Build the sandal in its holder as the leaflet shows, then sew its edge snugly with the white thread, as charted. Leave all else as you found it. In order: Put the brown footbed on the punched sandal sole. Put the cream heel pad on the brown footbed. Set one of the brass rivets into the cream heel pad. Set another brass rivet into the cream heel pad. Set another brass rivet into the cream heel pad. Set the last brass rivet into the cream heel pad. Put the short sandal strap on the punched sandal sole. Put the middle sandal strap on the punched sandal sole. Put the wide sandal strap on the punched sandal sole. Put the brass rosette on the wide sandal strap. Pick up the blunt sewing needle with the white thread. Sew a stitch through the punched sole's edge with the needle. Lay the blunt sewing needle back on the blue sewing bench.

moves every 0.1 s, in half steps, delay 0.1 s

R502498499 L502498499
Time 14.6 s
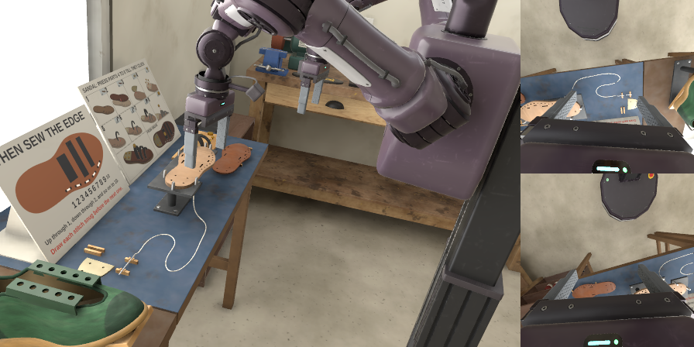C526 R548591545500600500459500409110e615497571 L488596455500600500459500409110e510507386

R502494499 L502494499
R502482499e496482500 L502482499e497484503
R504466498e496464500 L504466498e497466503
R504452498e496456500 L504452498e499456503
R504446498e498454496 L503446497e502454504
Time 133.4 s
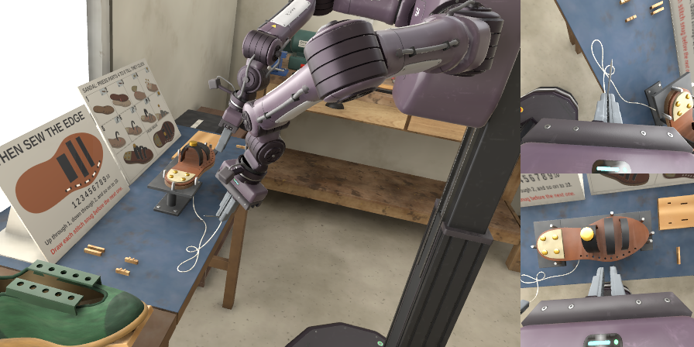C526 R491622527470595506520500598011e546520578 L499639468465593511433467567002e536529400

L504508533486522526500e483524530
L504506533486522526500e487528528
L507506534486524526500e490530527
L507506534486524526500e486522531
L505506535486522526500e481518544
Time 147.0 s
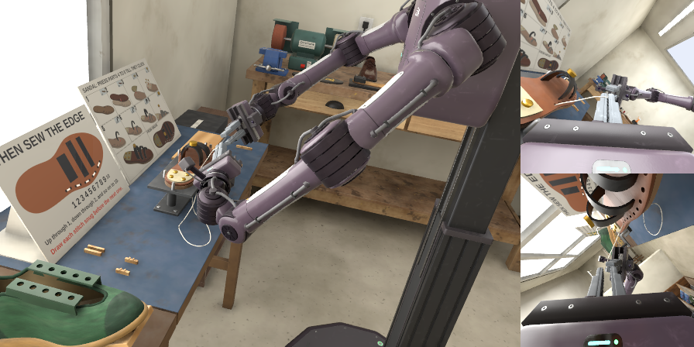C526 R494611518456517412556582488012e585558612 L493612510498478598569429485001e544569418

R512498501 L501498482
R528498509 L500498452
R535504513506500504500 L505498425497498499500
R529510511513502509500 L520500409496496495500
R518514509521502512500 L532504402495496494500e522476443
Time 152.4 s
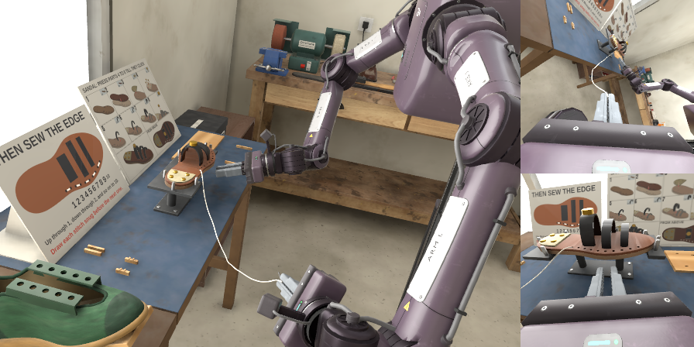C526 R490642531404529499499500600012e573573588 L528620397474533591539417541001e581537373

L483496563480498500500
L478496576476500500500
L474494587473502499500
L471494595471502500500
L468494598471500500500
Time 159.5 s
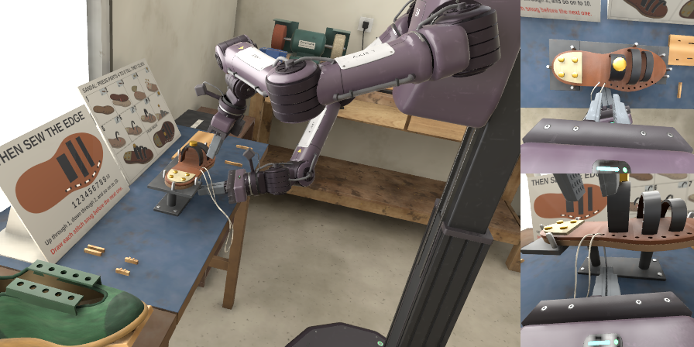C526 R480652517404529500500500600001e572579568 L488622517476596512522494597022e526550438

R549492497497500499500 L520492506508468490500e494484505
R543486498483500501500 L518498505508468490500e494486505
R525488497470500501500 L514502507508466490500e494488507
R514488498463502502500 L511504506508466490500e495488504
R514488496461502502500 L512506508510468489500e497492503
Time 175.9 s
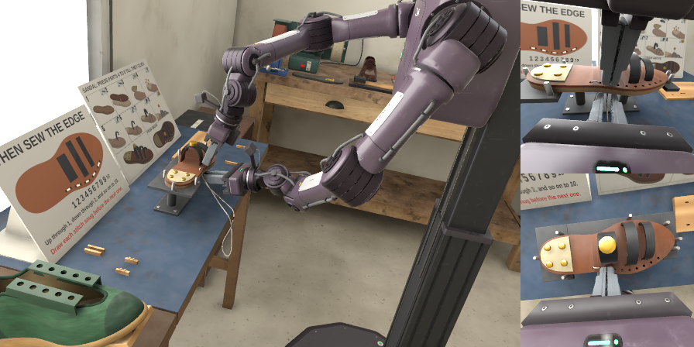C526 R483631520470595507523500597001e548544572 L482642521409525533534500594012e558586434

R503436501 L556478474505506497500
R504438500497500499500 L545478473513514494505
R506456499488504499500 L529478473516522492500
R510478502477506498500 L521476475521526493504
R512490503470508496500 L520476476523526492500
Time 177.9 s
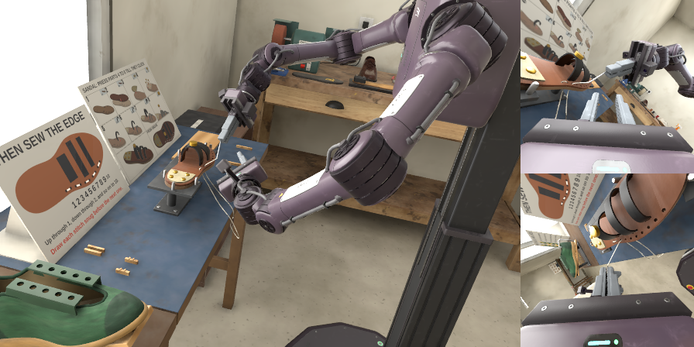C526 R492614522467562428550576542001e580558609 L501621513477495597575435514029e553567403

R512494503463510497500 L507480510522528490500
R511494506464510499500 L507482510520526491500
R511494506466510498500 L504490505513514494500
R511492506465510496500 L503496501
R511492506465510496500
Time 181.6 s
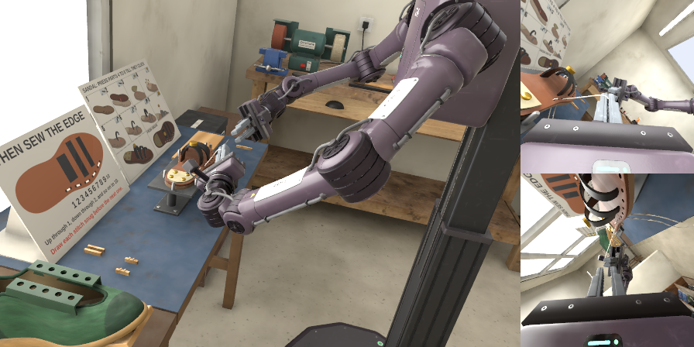C526 R502612527455519413556582489012e601569611 L495613506497479598569429487001e552570408

R508516507528502518500 L535508400491494491500
R502520508531502519500 L535508400491494491500
R500520509533504518500 L538506401490494489500
R501520511533504518500 L538506401489494490500
R501518511531502519500 L538508401490494492500
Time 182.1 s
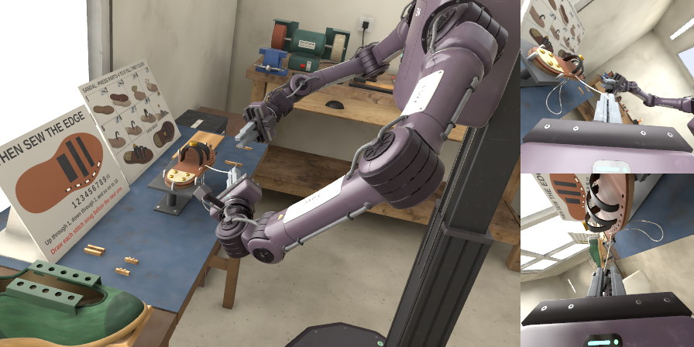C526 R503617529449534421542590511012e604566615 L504615478490489599562422498001e562559389

R501518511531502519500 L540508400491494491500
R499518512533504518500 L540508400490494489500
R501520511533504518500 L538508401490494489500
R501518511531504519500 L536508402491494491500
R501518511531504519500 L538508401490494492500
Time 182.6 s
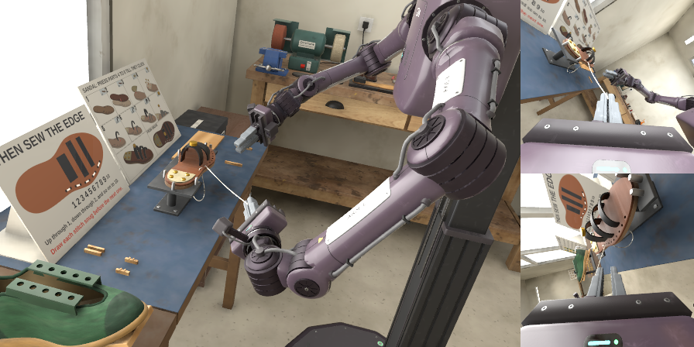C526 R503622532440547435527588538012e605565616 L514618450483501599554416510001e573547379

R501518511531504519500 L539508403489494490500
R500518513531504519500 L539508403490494489500
R500518513533502518500 L538508401491492491500
R501516511533502518500 L539508403491494491500
R501516511531504519500 L539508407491494491500
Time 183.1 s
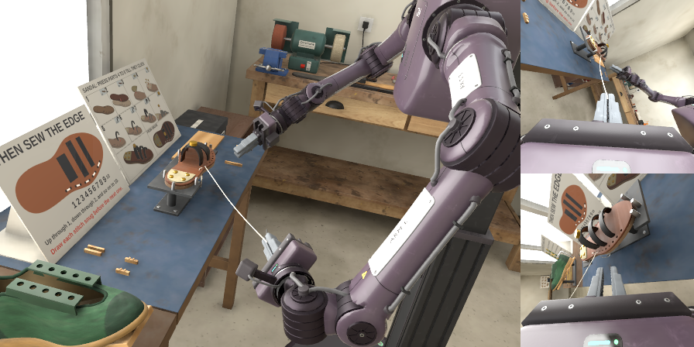C526 R502628535430552452514576563012e606566615 L524620422477512597545413522001e580542375

R499516512531504519500 L534506420492494493500
R499514512531504519500 L526504437493496494500
R498514510531504519500 L516502459496498495500
R495514509531504519500 L511498477
R493516508531504519500 L507496490
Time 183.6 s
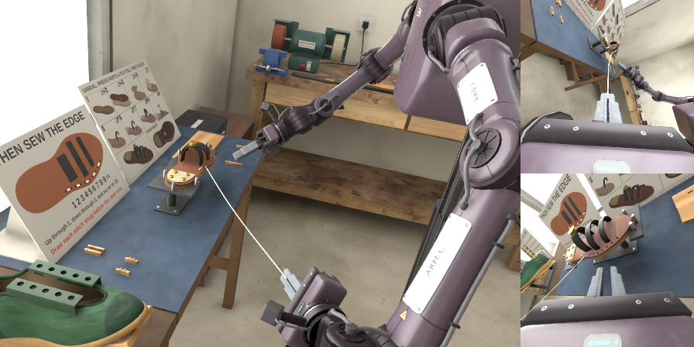C526 R501632537419551470504556583012e606570612 L531622402475521594538412530001e588547376

R494518505533504518500 L503498497
R492516502533502518500
R487516501531502519500
R485516500532504521500e474526459
R484518499531504519500
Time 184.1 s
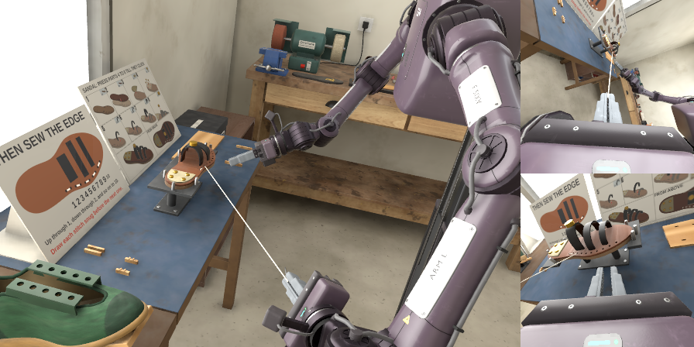C526 R498637538411543486499528596012e603577604 L532622400475521594537412530001e590549376

R482516495531504519500
R484516494531504519500
R489510496522502514500
hold
hold
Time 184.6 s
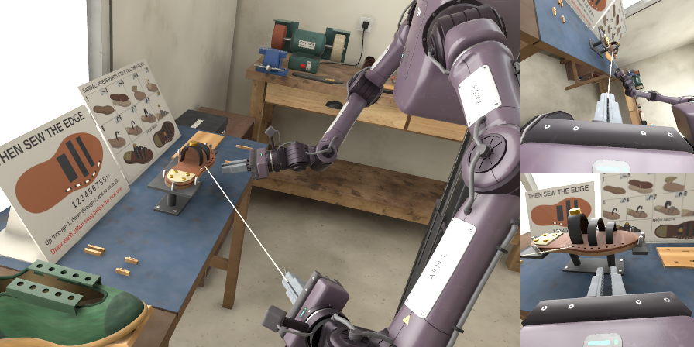C526 R493642537404529499499501600012e597584591 L532622400475521594537412530001e589549376

hold
hold
L492496526494500501500e471448485
L482494552487500501500e441396477
L477494568478498501500
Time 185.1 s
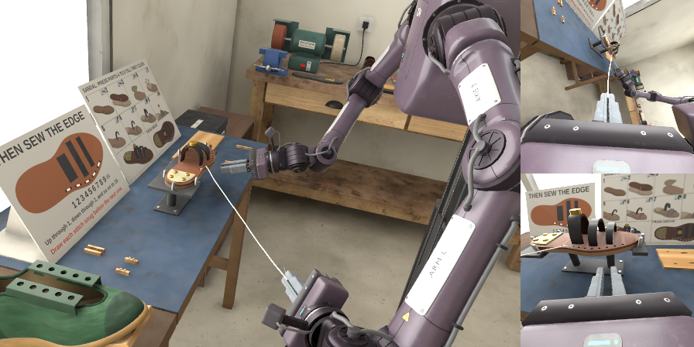C526 R493642537404529499499501600012e597584591 L531622403475522594538413531001e587544375

L474494582472498502500
L475494593470498501500
L475494598469500499500
R504498500502500499500 L472492597469500499500
L469492596467500500500
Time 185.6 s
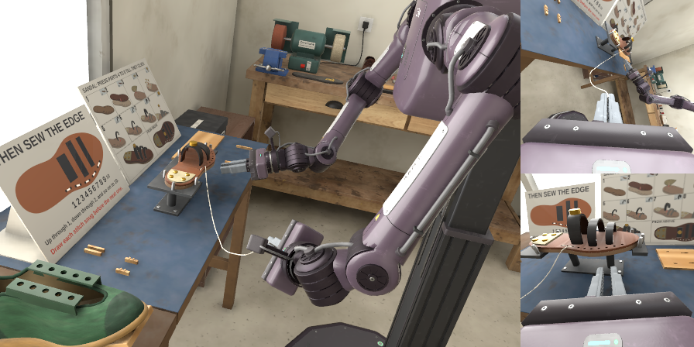C526 R493642537404529499500501600012e597584591 L523621425473544586538423551001e575516373

L468492597467500500500
L468492597470500501500
L469492594471500500500
L470492593469498499500
L471492589470498501500
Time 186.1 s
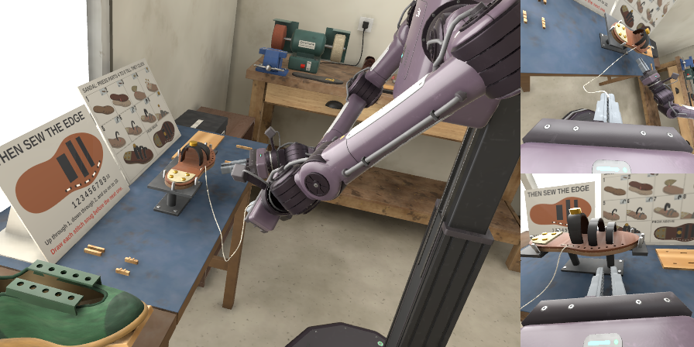C526 R493642537404530500500500600012e597584591 L514619452473566570538441571001e573515374

L473490583471498500500e510672522
L473492585471500498500
L470492593469502499500
L469492596469500499500
L469490596470500501500
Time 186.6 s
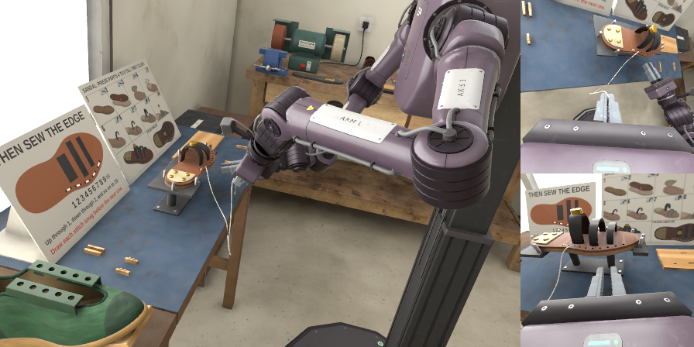C526 R494642537404529500500500600012e597584591 L505617476472583549537462585001e570556384

L471490595470500501500e383540627
L471488595469500499500e372496632
L470488593470500501500e376458632
L470488591470500501500e386424630
L469492581477500502500e412412618
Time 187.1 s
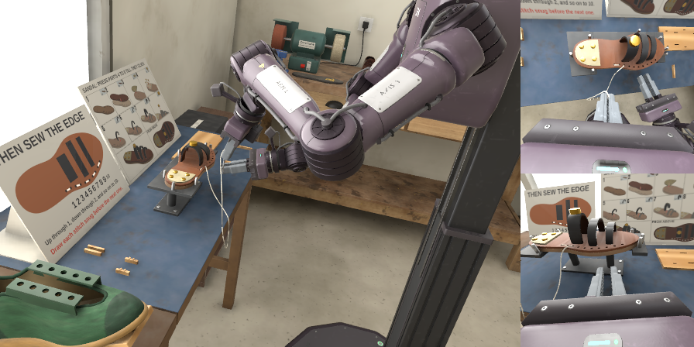C526 R493642537404530500500500600012e597584591 L496615503472593524538488592001e538563418

L464498570486498502500e443426597
L468506559494498501500e468450579
L472508548e482466561
L479506532e491478537
L491502513
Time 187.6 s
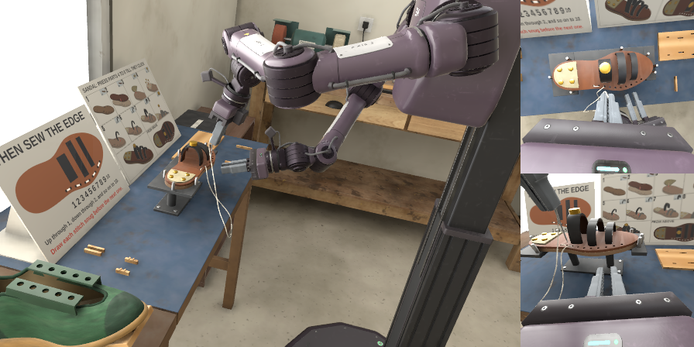C526 R494642537404529500500500600012e597584591 L486616522472595511537500593001e524545443

hold
L504498498
hold
hold
R476498482 L502506499
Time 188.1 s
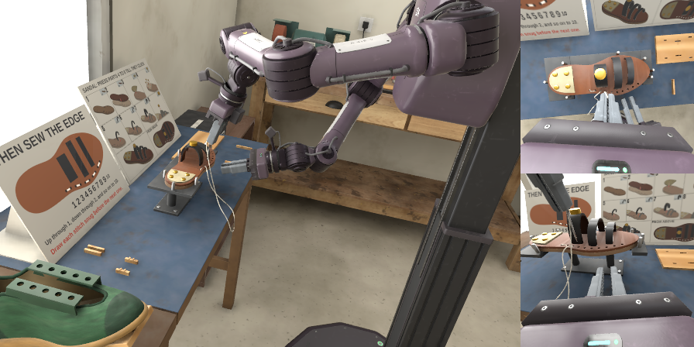C526 R494642537404529500500500600012e597584591 L485616524472595511537500593001e523544445

R455498464 L501512497501502502500
R456498457 L501510497
R471498456500502500500 L501508497500500500500
R483498459 L504508498
R490498465 L504508500
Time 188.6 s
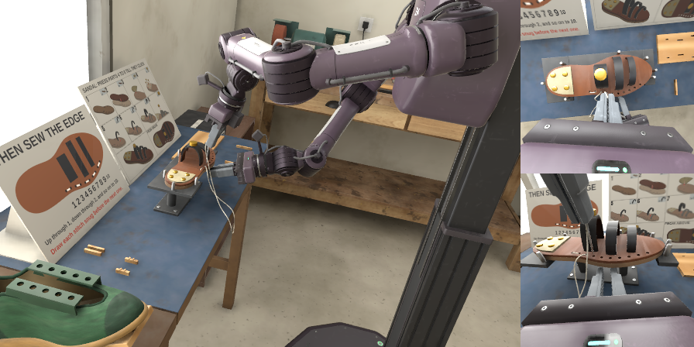C526 R484642527404529500500500600012e591586582 L485619524471595512537500593001e524545444

R497498479 L504510500
L503510501
hold
L502500499
hold
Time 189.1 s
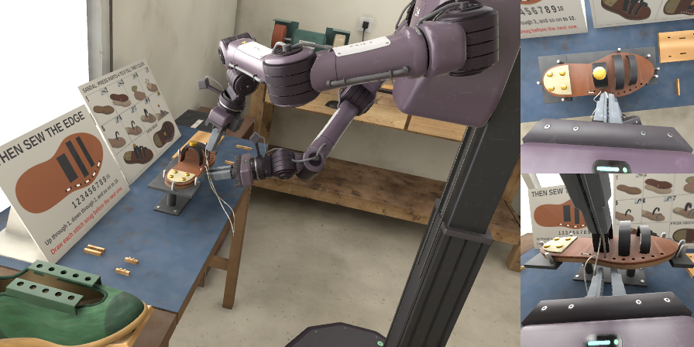C526 R483642524404529500501500600012e589587578 L485622524471595512537500593001e524546445

hold
hold
hold
L502510499
L502522499
L502526499
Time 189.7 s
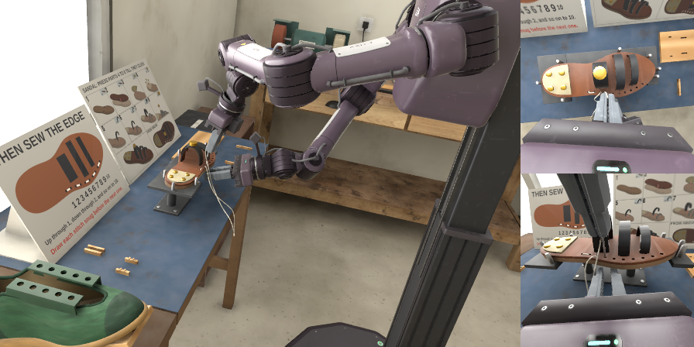C526 R483642524404529500500500600012e589587578 L485623524471595511537500593001e524547445

L504526498
L502526499
L502522499
L502512499
L504504498
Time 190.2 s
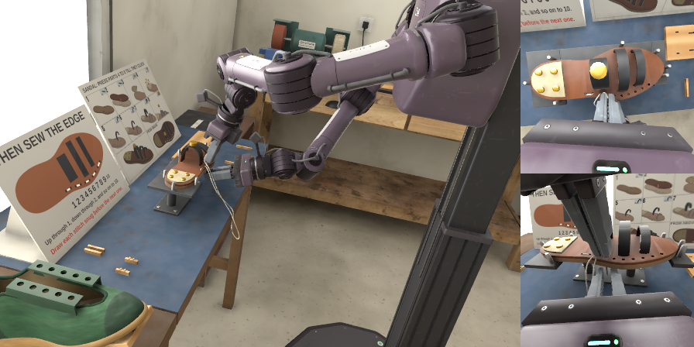C526 R483642524404529500500500600012e589587578 L485630524471595512537500593001e525550445

hold
R502498499500500500488
hold
hold
hold
